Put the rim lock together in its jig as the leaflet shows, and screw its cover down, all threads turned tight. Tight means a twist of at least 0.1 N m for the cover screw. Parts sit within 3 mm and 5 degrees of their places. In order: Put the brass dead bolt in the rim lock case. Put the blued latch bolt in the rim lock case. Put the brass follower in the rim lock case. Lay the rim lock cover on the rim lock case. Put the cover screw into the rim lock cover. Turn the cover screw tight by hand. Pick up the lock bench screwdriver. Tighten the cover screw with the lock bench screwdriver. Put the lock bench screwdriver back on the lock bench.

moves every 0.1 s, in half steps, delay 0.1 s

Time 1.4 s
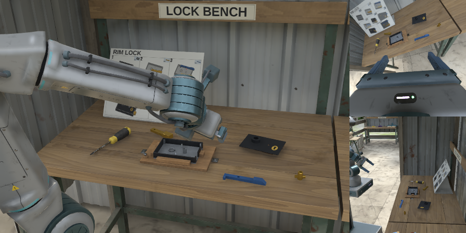C526 R508605451517564575586527458110e419540381

hold
B505500500
B517500500
B533500500
B547500501
B555500501
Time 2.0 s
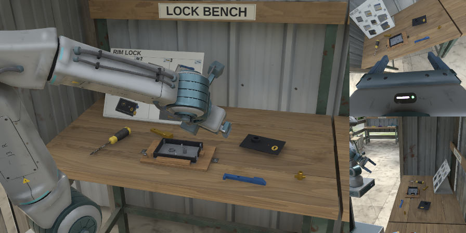C526 R513605458517564575586527458110e422540386

B558500501
B555500501
B546500501
B532500501
B516500500
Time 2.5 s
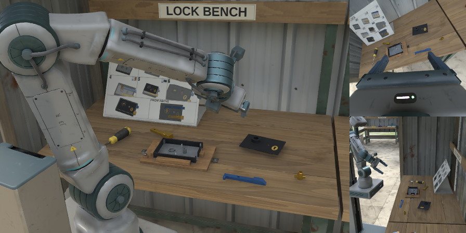C526 R527606484516564575586527458110e438540413

hold
hold
hold
hold
hold
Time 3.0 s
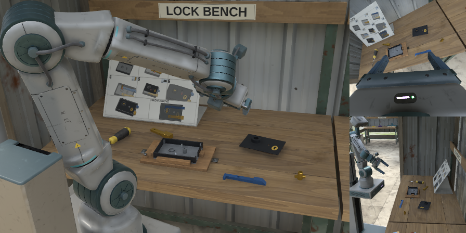C526 R527605484516564575586527458110e438540414

hold
R497500504500498500460
R495500512498496501460
R488502532494490501460
R480508550487482501479
R471518571482474501500
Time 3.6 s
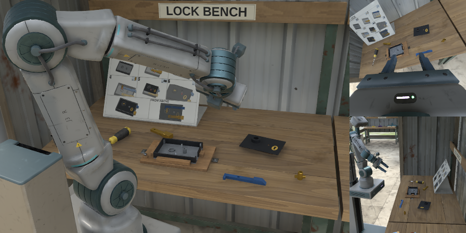C526 R526605487514565575588527460062e440540415

R465530586479470500500
R462542592479468500500
R460550593481466499500
R462554592480466497500
R462556592479466495500
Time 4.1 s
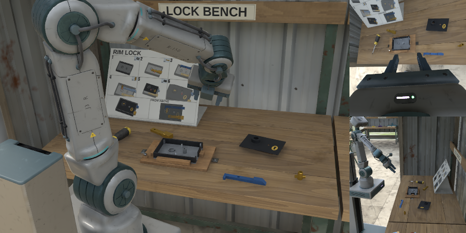C526 R517614508495577563596522481050e451536427

R462556592479466495500
R460556593481466494500
R462556592482468492500
R462556592482468492500
R462556594481466490500
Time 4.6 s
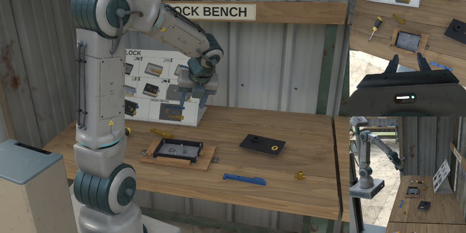C526 R506630535482589542598515510050e465538454

R462556594483466489500
R461556595484466488500
R460554593484468488500
R460556593483468486500
R462556594485468485500
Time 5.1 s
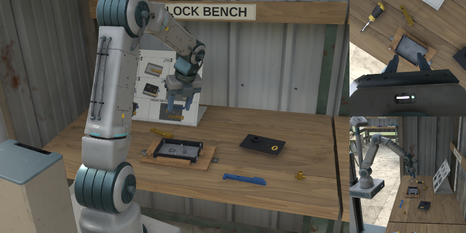C526 R497643557481595524593510534050e470546475

R462556594487466484500
R462556594487466484500
R462556592489466483500
R462556589490468482500
R467556577491472484500
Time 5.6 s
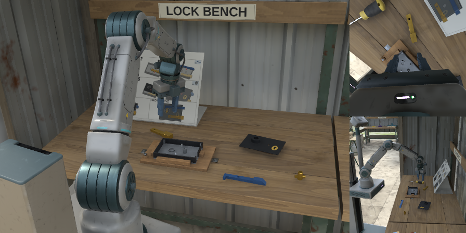C526 R486660584492600505578503562050e466567506

R475554562493478488500
R485546540496486493500
R493536520500494496500
R498524505501498497500
R501512502
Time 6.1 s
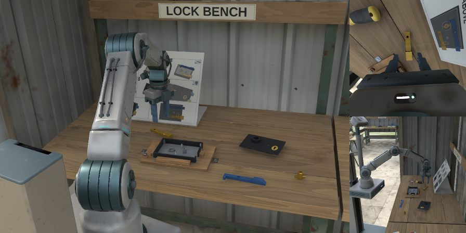C526 R481671595500600500569501573050e463579516

R500504500
hold
hold
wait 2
R500502500
R501504502
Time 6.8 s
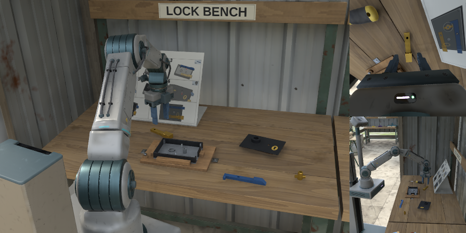C526 R481673596500600500569500573050e463579516

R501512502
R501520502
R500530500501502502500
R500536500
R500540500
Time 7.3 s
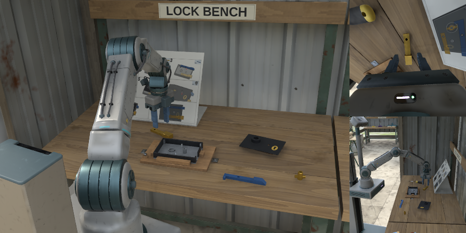C526 R481679596500600500569500572050e463582518

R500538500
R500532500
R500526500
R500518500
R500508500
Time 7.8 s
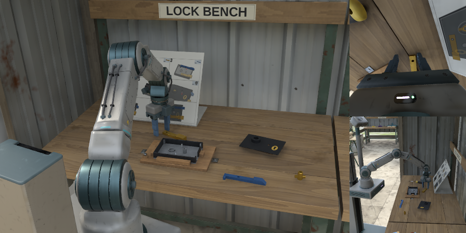C526 R481687596499600500569500572050e463586520

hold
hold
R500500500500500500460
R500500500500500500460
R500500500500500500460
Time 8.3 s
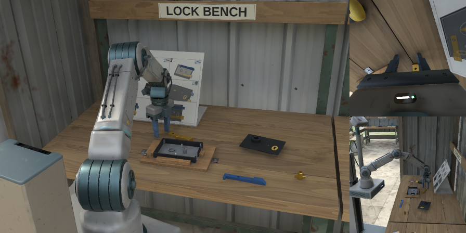C526 R481687596499600500569500572018e463586520

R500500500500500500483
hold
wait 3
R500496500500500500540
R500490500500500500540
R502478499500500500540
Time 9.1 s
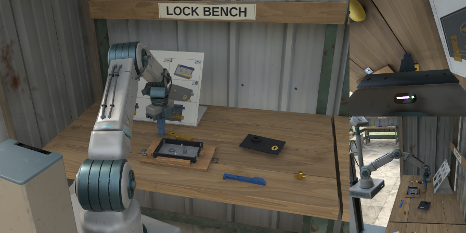C526 R481687596499600500569500572022e463586520

R505468497500498500513
R518462490
R533462482500498500500
R554470473499496498500
R566482466499494498500
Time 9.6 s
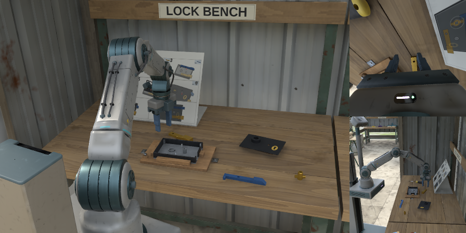C526 R484679594500600500568500573050e465581517

R564492467500494500500
R554498470500496500500
R537500480500496500500
R519500489
hold
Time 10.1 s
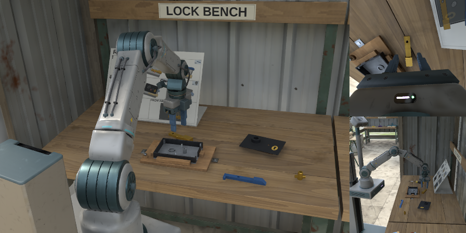C526 R499677586500600500565500576050e472577513

R502500499
hold
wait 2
R500502500
R500504500
R500514500500502500500
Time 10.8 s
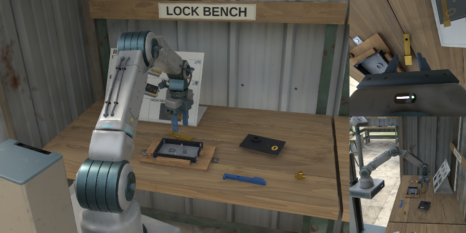C526 R499677586500600500565500576050e472577513

R499522498
R499532498
R500534500
R500534500
R500528500
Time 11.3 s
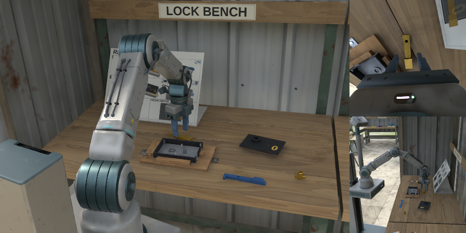C526 R499683586500600500565500576050e472580515

R500518500
R500508500
hold
R499500498500500500460
R502500499500500500460
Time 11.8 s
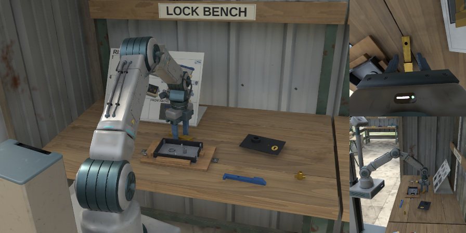C526 R499687586500600500565500576050e472582516

R500500500500500500462
hold
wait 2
R500496500
R501488497
R502470492
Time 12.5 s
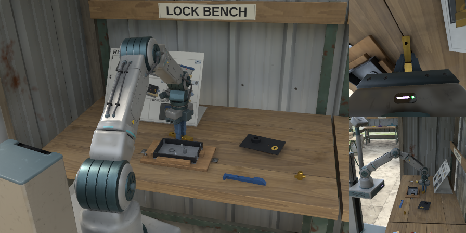C526 R499687586500600500565500576017e473582516

R502454483500496500500
R505440459500488500500
R507440434500482500500
R509452408500476500500
R510472394498470501500
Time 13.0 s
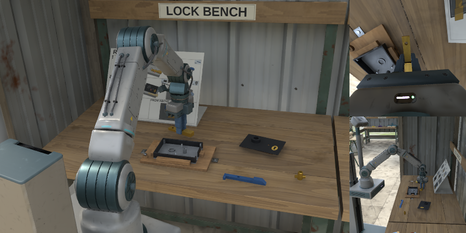C526 R500676578500600500560499580017e472571508

R511490387498468501500
R513500390498470501500
R509508404498474501500
R506510424498480501500
R504512452500488500500
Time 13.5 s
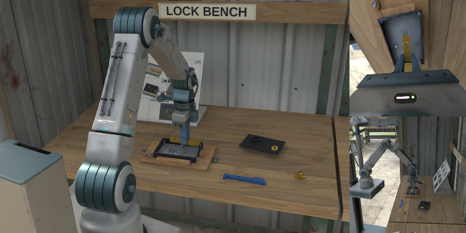C526 R503674549500600500535500594017e475555490

R503510476500494500500
R501506493
hold
R500500500
hold
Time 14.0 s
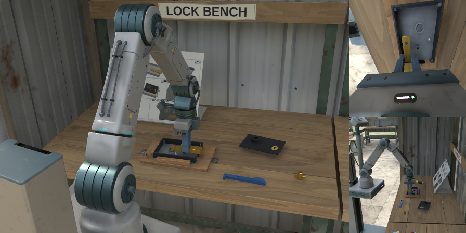C526 R503676545500600500531500595017e476555489

hold
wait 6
R501500502499500498500
R503504501
R503508501
R502510499
